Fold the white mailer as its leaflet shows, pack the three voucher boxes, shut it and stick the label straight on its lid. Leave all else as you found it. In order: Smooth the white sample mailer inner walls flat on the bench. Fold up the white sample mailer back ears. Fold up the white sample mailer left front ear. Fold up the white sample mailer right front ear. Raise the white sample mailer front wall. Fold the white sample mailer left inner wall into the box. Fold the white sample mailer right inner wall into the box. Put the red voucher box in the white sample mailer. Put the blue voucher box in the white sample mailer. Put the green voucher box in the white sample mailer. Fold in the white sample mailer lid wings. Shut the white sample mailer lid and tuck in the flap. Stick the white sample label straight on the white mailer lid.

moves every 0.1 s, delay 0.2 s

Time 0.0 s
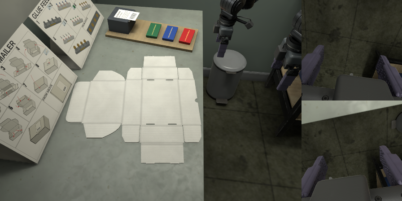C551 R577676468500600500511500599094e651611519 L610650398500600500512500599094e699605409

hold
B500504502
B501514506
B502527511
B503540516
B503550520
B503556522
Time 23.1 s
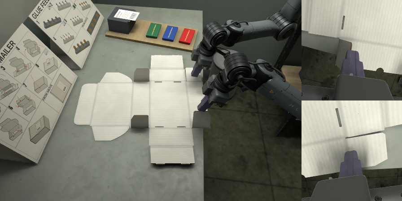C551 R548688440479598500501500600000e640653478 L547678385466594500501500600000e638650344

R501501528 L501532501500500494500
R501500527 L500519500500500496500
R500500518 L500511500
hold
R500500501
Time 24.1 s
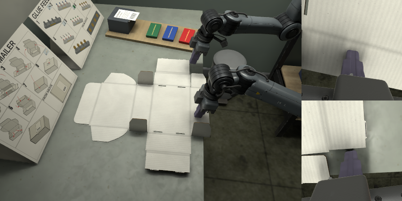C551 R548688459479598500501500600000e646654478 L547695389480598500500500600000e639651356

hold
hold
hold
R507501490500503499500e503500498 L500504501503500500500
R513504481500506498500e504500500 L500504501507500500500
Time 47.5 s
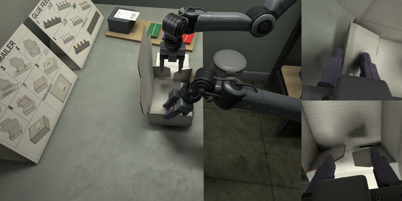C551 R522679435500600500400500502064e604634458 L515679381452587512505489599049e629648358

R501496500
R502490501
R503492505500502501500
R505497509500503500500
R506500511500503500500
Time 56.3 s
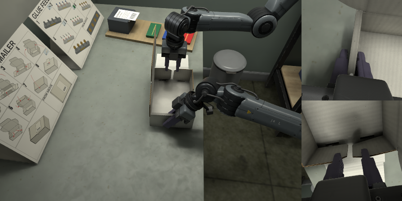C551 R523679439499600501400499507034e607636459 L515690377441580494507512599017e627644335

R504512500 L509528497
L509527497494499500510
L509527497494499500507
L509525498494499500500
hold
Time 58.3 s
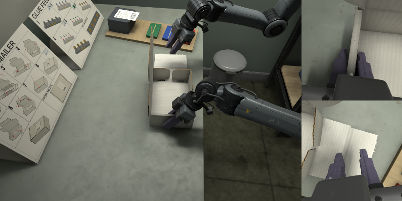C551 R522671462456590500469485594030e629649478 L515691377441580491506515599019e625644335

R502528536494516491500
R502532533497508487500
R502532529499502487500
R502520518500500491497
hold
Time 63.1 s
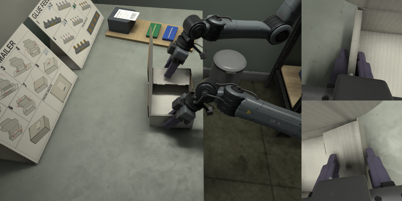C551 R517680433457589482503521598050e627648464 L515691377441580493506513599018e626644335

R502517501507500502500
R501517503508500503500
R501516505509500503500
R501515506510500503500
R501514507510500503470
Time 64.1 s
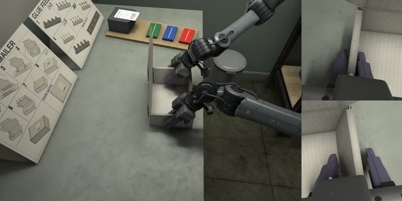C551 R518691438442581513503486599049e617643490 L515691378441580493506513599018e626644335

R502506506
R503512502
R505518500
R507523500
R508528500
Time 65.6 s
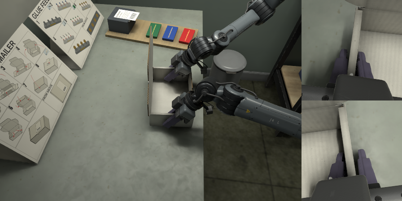C551 R518692440445582512502487599023e618644491 L515691378441580493506513599018e626644335

hold
L504501498500500500500
hold
hold
hold
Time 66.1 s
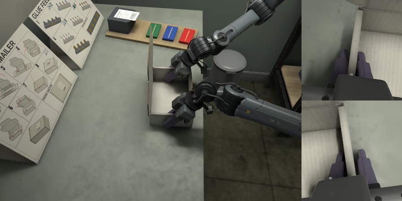C551 R518692440445583513502486599023e618644490 L515691378441581494506511599017e627644336

R503515498501500505500 L503501498498500500510
R501509498500500505506 L503501497498500500513
R499502498500501506500
R498494499499501506512 L503498497497500500518
R501477498498500505500 L504482498497499501500
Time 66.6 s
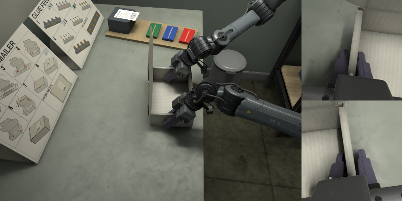C551 R518692440445583512502487599023e619644490 L516691378441580494506511599017e627645336

R505462498496501503517 L505464501502498501507
R507459500494505502500 L505459503505498500500
R509466503491510500506 L506465503505499499500
R511478510486520497500 L504478502
R512490515482530494505 L501491501501500500500
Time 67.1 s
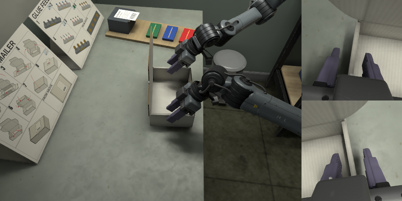C551 R521676440443581508508496600046e620644493 L518676378441580495504509600042e628645336

R511497517481535493500 L500498500
R511499517481535493505 L500500500500500500497
R512500519481535493500
R513501523482536493506 L502500499
R514502531484537493500 L509496493501500501500
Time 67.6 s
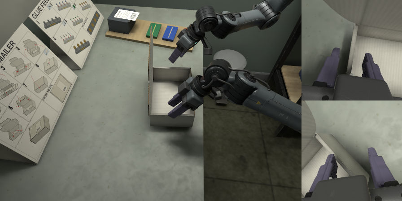C551 R527671448458591508563523574056e623646488 L519671379441581497504507600042e629646338

R516504539487536493505 L518491487
R518507549493531494500 L528487482502500502500
R518509557499527494505 L533483478502500503500
R518509560501525494500 L535482476502500502500
R518509560501524494505 L534482476502500502503
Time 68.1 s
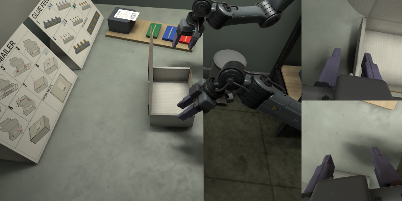C551 R535673470475596508596524513072e626647492 L529666372439579499504504600039e638649336

R518509560501524494500 L533482477502500502500
R517509555502523495500 L531483478502499502500
R510505533501514497500 L519491487
R503501510 L506498495
hold
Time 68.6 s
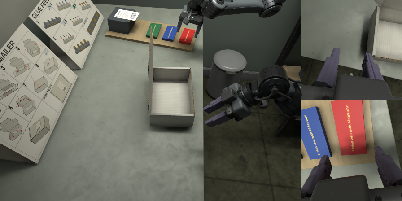C551 R544678502491598518594514470077e631644507 L547657360436576501503501600042e661653345

hold
hold
hold
hold
hold
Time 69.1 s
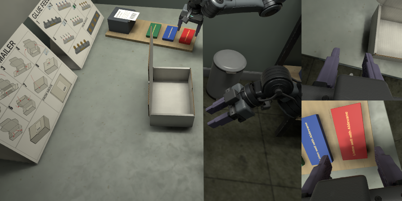C551 R545678503491598517594514469077e631644507 L547656360436577501503501600042e663653346

hold
hold
R499500500
hold
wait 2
R504515514499500493500
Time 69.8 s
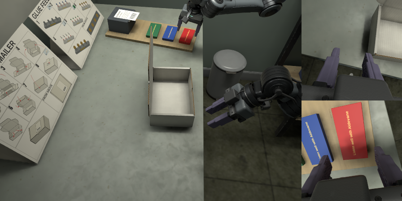C551 R544678502491598517594514469077e631644507 L547656360436577501503501600042e663653346

R507529525497500487500
R505532519497500490500
R502528507
R502517501
R501505500
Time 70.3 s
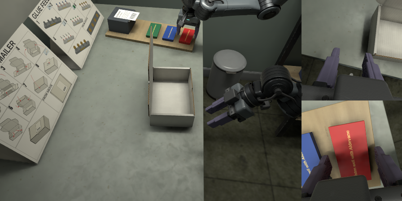C551 R546690510505599514595500469077e629645503 L547656360436576501503501600042e663653346

R500501501501500500500
R500501500501500500477
hold
hold
hold
hold
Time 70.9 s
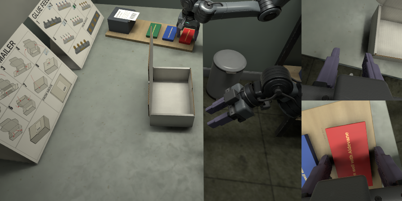C551 R546692510505599515595500469077e629645501 L547656360436577501503501600042e663653346

hold
hold
hold
R498474500503500509500
R494449496505499517500
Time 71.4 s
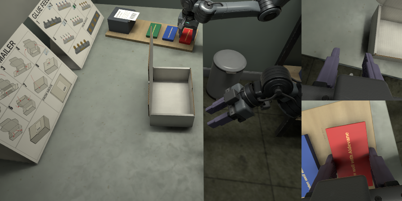C551 R546692510505599515595500469056e629645501 L547656360436577501503501600042e663653346

R488450477504496516500
R482465454502493512500
R478481437500490508500 L499499498
R477493431499489503500
R477498430498489501500
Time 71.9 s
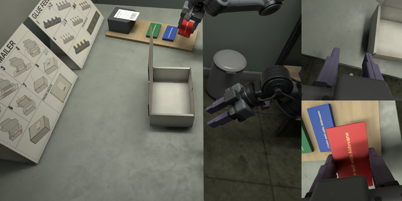C551 R540672496480596519594524477056e631643509 L547656360436577501503501600042e663653346

R478498430498489501500
R481499430498491500500
R484500431498494499500
R487501432498496497500
R489501434498498496500
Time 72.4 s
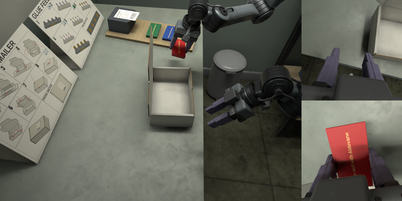C551 R529671453476596512597525495056e614642488 L547656360436577501503501600042e663653345

R490501434498499496500
R491504437498500495500
R494518451500500492500
R497532468502500490500
R500543485504500490500
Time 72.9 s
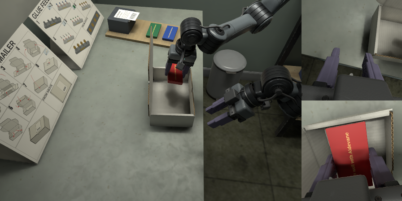C551 R524673421484598509599516496056e604636466 L547656360436577501503501600042e663653345

R502545497504500490500
R503536502502499494500
R501523502501499498512
R501512502
hold
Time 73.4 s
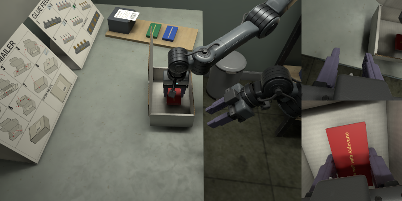C551 R525693415500599515600500497056e601627447 L547656360436577501503501600042e663653345

hold
hold
hold
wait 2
R498475501498501505500
R497451502496501510500
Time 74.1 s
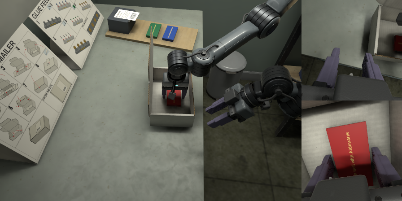C551 R525695415500599516600500498068e601627446 L547656360436577501503501600042e663653346

R499447511495500511500
R502454525496500510500
R506472545499500508500
R509490562501500506500
R510498570502500505500
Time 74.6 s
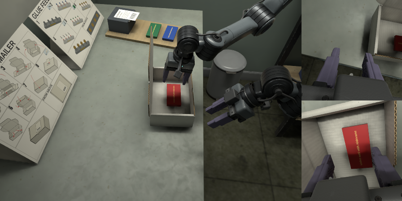C551 R524674420485598509599516496068e603634462 L547656360436577501503501600042e663653346

R509500570502501504500
R506502568502503501500
R503504567501504497504
R499506565501506494500
R497508563501508492509
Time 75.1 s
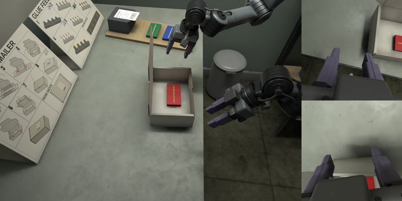C551 R528671457477597512597524495068e614642489 L547656360436577501503501600042e663653346

R496510562501508490500
R496510562501508490500
R496509562500509490500
R496508557500508491500
R497505534501505495500
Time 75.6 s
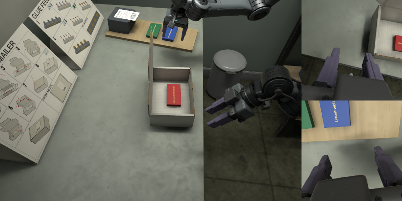C551 R526676492494599515598509481077e613640495 L547656360436577501503501600042e663653346

R499502510
R501501499500500500500
hold
hold
hold
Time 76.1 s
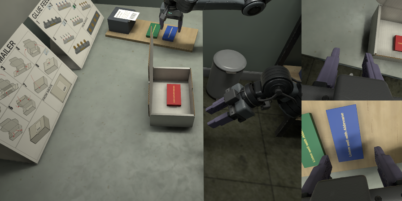C551 R525678508504599515596500474077e608636497 L547656360436577501503501600042e663653346

hold
R501514514
R502528527
R503532520
R501528507
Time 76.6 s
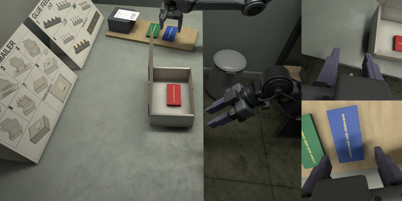C551 R524681510504599515597500474077e608636497 L547656360436577501503501600042e663653346

R500516500
R499505499
hold
R500501500501500500478
hold
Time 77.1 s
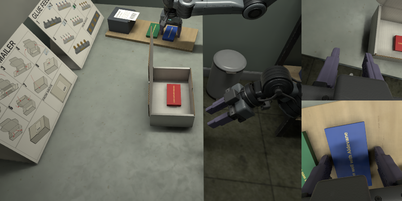C551 R525692516504599515597500474077e609638493 L547656360436577501503501600042e663653346

R500501500500500500500
hold
R501501500
hold
hold
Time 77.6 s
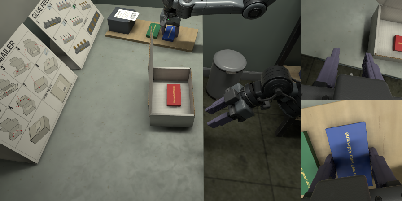C551 R525692516504599515597500474057e609637493 L547656360436577501503501600042e663653346

hold
R499474500502500506500
R498450496504499512500
R499451476503497513500
R501464452501495511500
R503481435500493507500
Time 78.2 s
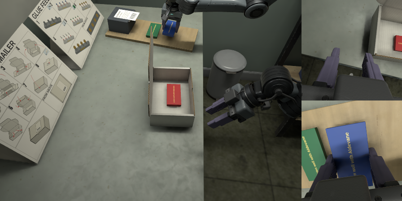C551 R525681515495598518596510475056e613639498 L547656360436577501503501600042e663653346

R505494428499491504500
R505498427498491504500
R505498426498492504500
R502499427498493502500
R499500429498494500500
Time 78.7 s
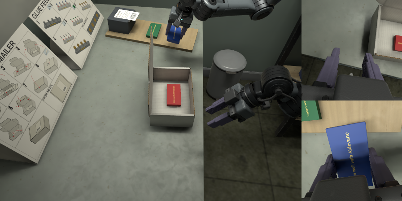C551 R527671482479596516596523488056e617642497 L547656360436577501503501600042e663653346

R496500430498496499500
R494501433498498497500
R492501434498499496500
R491502436498499495500
R492511442499499493500
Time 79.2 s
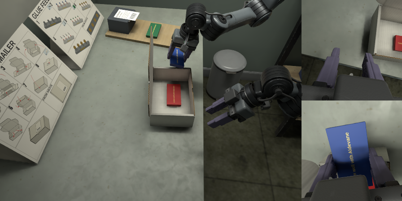C551 R527671442478597511597523496056e609640481 L547656360436577501503501600042e663653345

R494521453501500491500
R498534474504500489500
R501542493505500488500
R503535501503500492500
R502522501501500497512
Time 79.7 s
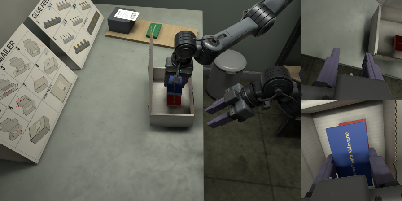C551 R524680414493599513600507497056e602630453 L547656359436576501503501600042e663653345

R500511501
hold
hold
hold
hold
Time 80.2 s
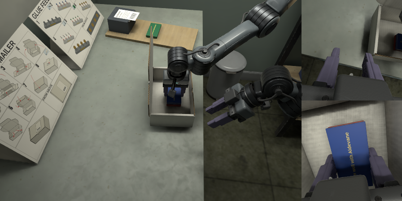C551 R525691414501599516600500497056e601626447 L547656360436577501503501600042e663653346

R500500501
hold
hold
hold
R497473500497500507500
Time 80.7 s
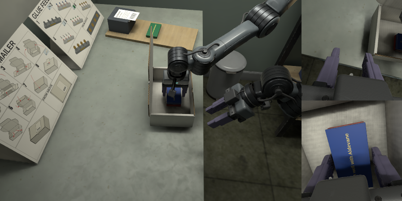C551 R525692415501599516600500497068e601627447 L547656360436577501503501600042e663653346

R496448503495500513500
R501453523496500512500
R504468546498500510500
R507484563500500507500
R508495572501500505500
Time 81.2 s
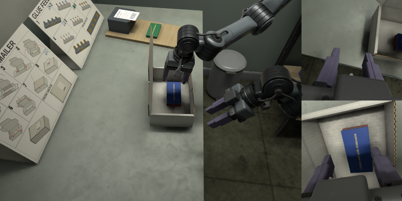C551 R524674421484598510599516496068e603633460 L547656360436577501503501600042e663653346

R506499575502500504500e525515547
R502500574502501503500
R495502571502503500500
R487505567502504496504
R479507563501505493500
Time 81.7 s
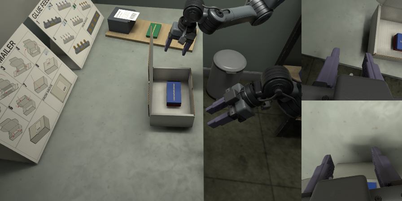C551 R526671461476596512597525496068e613642487 L548656360436577501503501600042e663653346

R475508560500506492509
R473509559500506491500
R472509559501506491500
R473508557501506491500
R475507553501506491500
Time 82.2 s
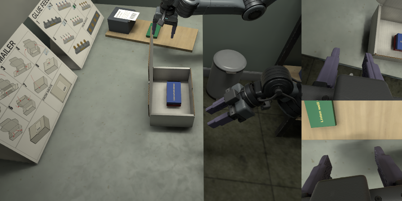C551 R513676496492599514598510486077e605636489 L547656360436577501503501600042e663653346

R484504534500503495500e473469506
R494501512500501499500e493490504
Re500500502
R500500499
R498499501
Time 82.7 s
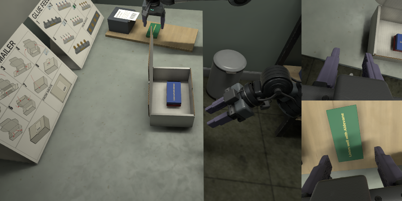C551 R504679514503599515598500479077e590620490 L547656360436577501503501600042e663653345

R499511512
R502526525500501500500
R502531522
R500528510
R499518501
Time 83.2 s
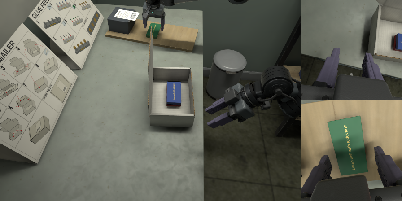C551 R504688522503599515598500478077e588617492 L547656360436577501503501600042e663653346

R500507499
hold
R500501500500500500477
hold
hold
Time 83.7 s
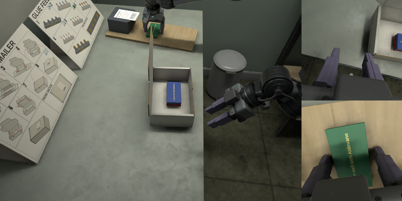C551 R504692522503599515598500479077e586615492 L547656360436577501503501600042e663653346

hold
hold
hold
hold
hold
R501476500
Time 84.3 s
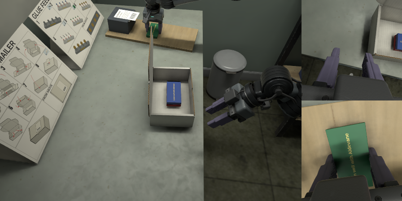C551 R504692522503599515598500479056e586615492 L547656360436577501503501600042e663653346

R502452496
R507451481501499503500
R514463462501497505500
R521481445500495507500
R524493438499494508500
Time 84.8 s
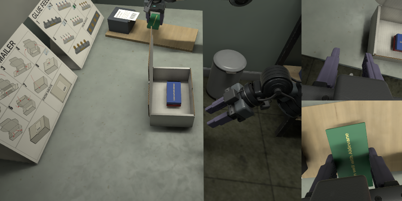C551 R506674517500599516598504480056e592622493 L547656360436576501503501600042e663653346

R525498436499494508500
R524498435500494508500
R524499434500494508500
R522499434499495507500
R516500435499496504500
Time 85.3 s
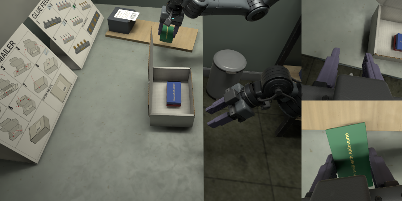C551 R520671483482597515598519491056e610639492 L547656360436577501503501600042e663653346

R509500434498497502500
R502500435498498499500
R497501436498499497500
R494501437498499496500
R494501438498499495500
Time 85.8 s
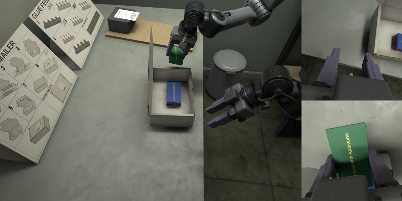C551 R526671447477597512597523496056e611641485 L547656360436577501503501600042e663653345

R495506441499500494500
R496513447500500492500
R499526468503500489500
R502536489505500488500
R503532500503499491500
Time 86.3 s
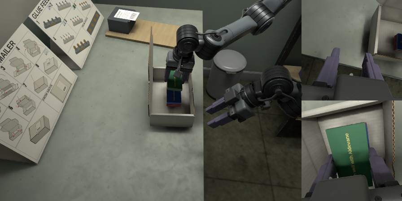C551 R524676416490599511599510497056e602632459 L547656360436577501503501600042e663653345

R502521501501499497512
R500509501500500500500
hold
R500501501
hold
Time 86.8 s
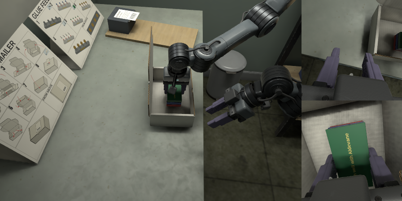C551 R525687415500599516600500497056e601627448 L547656360436577501503501600042e663653345

hold
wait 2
R498479501501500506500
R496460503502498512500 L500499501499501500500
R497461510504490514500 L497497503494507501500
R499471519508481514500 L494494505488513502500
